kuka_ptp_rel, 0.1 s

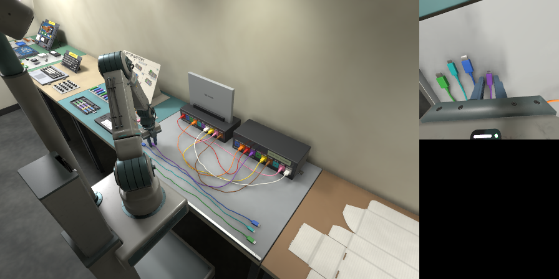R joints -58 44 -12 114 20 24 -49, 364 341 12, 0 0 -100, 98 -18 0, 21. Torso joints 542. Base. Camera -180 -532 890, 58 49 -66, 64 -77 -1

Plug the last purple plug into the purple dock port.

GRIP(0.0)
